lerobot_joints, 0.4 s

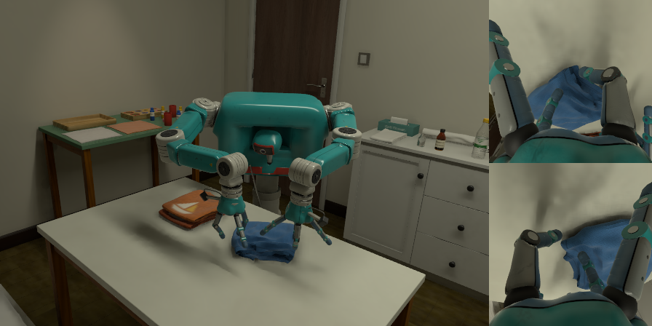R joints 78 31 -63 70 78 -92 -65, 558 -132 69, 1 0 -100, -46 89 -1, 37, tips 0 -25 123, 96 0 109, 0 25 123, -96 0 109. L joints 90 13 -72 36 -90 86 33, 600 57 75, -1 -5 -100, 99 -11 -1, 37, tips 0 25 123, 96 0 109, 0 -25 123, -96 0 108. Torso joints 372. Base. Camera 1594 -90 655, -94 -1 -33, -2 100 3
{"right_j1.pos": 78.4, "right_j2.pos": 31.3, "right_j3.pos": -62.9, "right_j4.pos": 70.0, "right_j5.pos": 78.2, "right_j6.pos": -92.4, "right_j7.pos": -65.3, "right_grip.pos": 29, "right_thumb_x.pos": 0.0, "right_thumb_y.pos": -24.9, "right_thumb_z.pos": 122.9, "right_index_x.pos": 96.1, "right_index_y.pos": 0.0, "right_index_z.pos": 108.7, "right_middle_x.pos": 0.0, "right_middle_y.pos": 25.1, "right_middle_z.pos": 123.1, "right_ring_x.pos": -96.1, "right_ring_y.pos": 0.0, "right_ring_z.pos": 108.7, "left_j1.pos": 90.1, "left_j2.pos": 13.5, "left_j3.pos": -72.3, "left_j4.pos": 36.1, "left_j5.pos": -90.4, "left_j6.pos": 85.8, "left_j7.pos": 32.9, "left_grip.pos": 29, "left_thumb_x.pos": 0.0, "left_thumb_y.pos": 24.9, "left_thumb_z.pos": 122.8, "left_index_x.pos": 95.5, "left_index_y.pos": 0.0, "left_index_z.pos": 109.2, "left_middle_x.pos": 0.0, "left_middle_y.pos": -25.3, "left_middle_z.pos": 123.2, "left_ring_x.pos": -96.0, "left_ring_y.pos": 0.0, "left_ring_z.pos": 108.3, "t1.pos": 371.6, "forward.pos": 0.0, "left.pos": 0.0, "turn_left.pos": 0.0}

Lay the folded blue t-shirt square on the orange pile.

{"right_j1.pos": 78.8, "right_j2.pos": 32.1, "right_j3.pos": -61.9, "right_j4.pos": 71.0, "right_j5.pos": 79.2, "right_j6.pos": -93.6, "right_j7.pos": -63.8, "right_grip.pos": 29, "right_thumb_x.pos": 0.0, "right_thumb_y.pos": -24.9, "right_thumb_z.pos": 123.1, "right_index_x.pos": 96.5, "right_index_y.pos": 0.0, "right_index_z.pos": 108.5, "right_middle_x.pos": 0.0, "right_middle_y.pos": 25.5, "right_middle_z.pos": 123.3, "right_ring_x.pos": -95.6, "right_ring_y.pos": 0.0, "right_ring_z.pos": 109.1, "left_j1.pos": 88.9, "left_j2.pos": 19.5, "left_j3.pos": -72.2, "left_j4.pos": 46.4, "left_j5.pos": -90.3, "left_j6.pos": 86.5, "left_j7.pos": 50.0, "left_grip.pos": 29, "left_thumb_x.pos": 0.0, "left_thumb_y.pos": 24.9, "left_thumb_z.pos": 122.9, "left_index_x.pos": 95.9, "left_index_y.pos": 0.0, "left_index_z.pos": 109.1, "left_middle_x.pos": 0.0, "left_middle_y.pos": -25.6, "left_middle_z.pos": 123.4, "left_ring_x.pos": -96.1, "left_ring_y.pos": 0.0, "left_ring_z.pos": 108.3, "t1.pos": 371.6, "forward.pos": 0.0, "left.pos": 0.0, "turn_left.pos": 0.0}
